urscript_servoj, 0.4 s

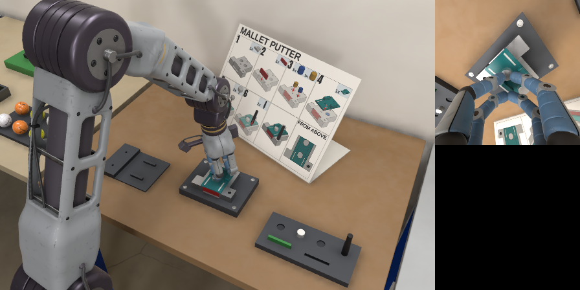R joints 5 16 120 -7 37 -47, 776 -60 74, 10 -9 -99, 67 74 1, 7, tips 18 -10 145, 18 12 146, -18 6 144, -18 -6 144. Torso joints 332. Base. Camera 108 -421 842, 65 36 -67, 48 -88 -1
servoj([0.0861, 0.2848, 2.1008, -0.1296, 0.6478, -0.8216])
rq_move(242)
set_thumb([0.018, -0.010, 0.145])
set_index([0.018, 0.012, 0.146])
set_middle([-0.018, 0.006, 0.144])
set_ring([-0.018, -0.006, 0.144])
set_torso([0.332])
set_base([0.000, 0.000, 0.0000])

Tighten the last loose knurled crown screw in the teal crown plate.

servoj([0.0714, 0.3140, 2.0644, -0.1934, 0.7697, 0.1601])
rq_move(254)
set_thumb([0.018, -0.008, 0.145])
set_index([0.018, 0.004, 0.143])
set_middle([-0.018, 0.005, 0.143])
set_ring([-0.018, -0.005, 0.143])
set_base([0.000, 0.000, 0.0002])
